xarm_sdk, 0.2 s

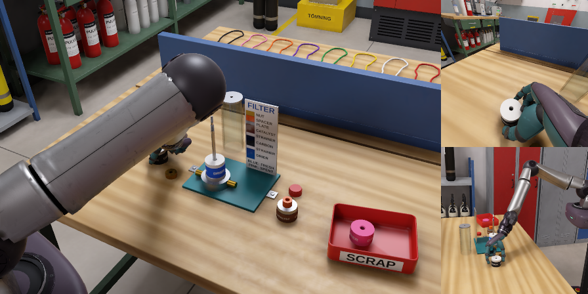R 584 298 24, -15 48 -87, 96 29 0, 39, tips 15 10 125, 15 84 126, 6 43 74, -10 41 66, -22 39 60. Base. Camera -23 -532 762, 58 57 -59, 68 -73 -5
arm.set_servo_cartesian([584.1, 297.8, 24.0, 179.9, -30.1, 107.1])
arm.set_gripper_position(342)
arm.move_thumb(15.0, 10.0, 124.5)
arm.move_index(15.3, 83.8, 125.7)
arm.move_middle(6.1, 43.4, 74.3)
arm.move_ring(-10.1, 40.6, 66.1)
arm.move_little(-21.6, 38.7, 59.8)
base.move(0.0, 0.0, 0.0)

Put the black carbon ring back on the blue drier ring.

arm.set_servo_cartesian([583.9, 297.9, 23.9, 179.9, -30.1, 107.1])
arm.set_gripper_position(264)
arm.move_thumb(15.0, 18.0, 124.5)
arm.move_index(15.4, 75.8, 125.7)
arm.move_middle(6.1, 43.5, 74.4)
arm.move_ring(-10.2, 40.6, 66.3)
arm.move_little(-21.4, 38.7, 59.8)
